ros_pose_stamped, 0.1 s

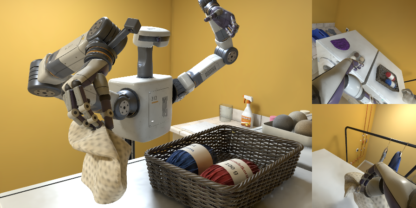R 470 -693 1489, 46 -11 -88, -10 -99 7, 9, tips 22 27 127, 21 50 122, 4 51 121, -10 40 66, -21 39 60. L 362 93 1699, 17 -89 -42, -90 -31 30, 96, tips 15 12 123, 21 -106 124, 4 -106 125, -13 -107 122, -28 -104 102. Camera 879 -1078 1651, -57 79 -22, 81 58 1
right_pose: {position: {x: 0.4704, y: -0.6935, z: 1.4888}, orientation: {x: 0.969, y: -0.038, z: 0.238, w: 0.048}}
right_gripper: {position: 0.0085}
right_thumb: {thumb_x: 0.0216, thumb_y: 0.0271, thumb_z: 0.1273}
right_index: {index_x: 0.0209, index_y: 0.0500, index_z: 0.1220}
right_middle: {middle_x: 0.0038, middle_y: 0.0512, middle_z: 0.1210}
right_ring: {ring_x: -0.0097, ring_y: 0.0404, ring_z: 0.0663}
right_little: {little_x: -0.0210, little_y: 0.0387, little_z: 0.0599}
left_pose: {position: {x: 0.3616, y: 0.0928, z: 1.6995}, orientation: {x: 0.729, y: -0.423, z: 0.351, w: 0.408}}
left_gripper: {position: 0.0960}
left_thumb: {thumb_x: 0.0150, thumb_y: 0.0120, thumb_z: 0.1231}
left_index: {index_x: 0.0211, index_y: -0.1056, index_z: 0.1242}
left_middle: {middle_x: 0.0040, middle_y: -0.1062, middle_z: 0.1253}
left_ring: {ring_x: -0.0126, ring_y: -0.1069, ring_z: 0.1215}
left_little: {little_x: -0.0282, little_y: -0.1044, little_z: 0.1022}

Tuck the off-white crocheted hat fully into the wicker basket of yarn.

right_pose: {position: {x: 0.4704, y: -0.6935, z: 1.5159}, orientation: {x: 0.969, y: -0.038, z: 0.239, w: 0.048}}
right_gripper: {position: 0.0000}
right_thumb: {thumb_x: 0.0202, thumb_y: 0.0385, thumb_z: 0.1251}
right_index: {index_x: 0.0206, index_y: 0.0456, index_z: 0.1200}
right_middle: {middle_x: 0.0044, middle_y: 0.0463, middle_z: 0.1182}
right_ring: {ring_x: -0.0098, ring_y: 0.0407, ring_z: 0.0664}
right_little: {little_x: -0.0208, little_y: 0.0386, little_z: 0.0599}
left_pose: {position: {x: 0.3613, y: 0.0928, z: 1.6995}, orientation: {x: 0.729, y: -0.423, z: 0.351, w: 0.408}}
